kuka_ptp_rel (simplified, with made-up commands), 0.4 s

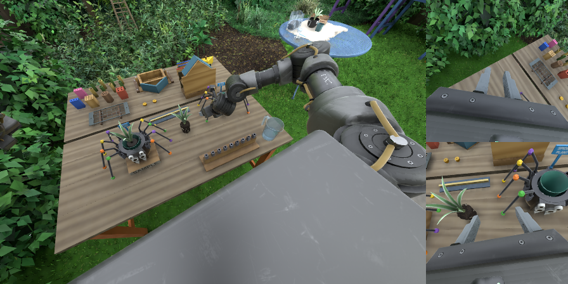R joints 82 48 -110 111 -37 -49 128, 603 -296 165, 69 1 -73, 7 -100 6, 78. L joints 127 25 -141 109 -71 -19 30, 617 384 368, 53 49 -69, 68 -73 0, 28. Torso joints 835. Base. Camera 110 -36 717, 46 -28 -84, -51 -86 0

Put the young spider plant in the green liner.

R: PTP_REL {A1 -12.63, A2 -11.91, A3 6.47, A4 3.31, A5 -5.86, A6 -28.45, A7 12.54}
R: GRIP(72.0)
L: PTP_REL {A1 0.10, A2 -0.12, A3 0.05, A4 0.18, A5 -0.15, A6 0.05, A7 0.25}
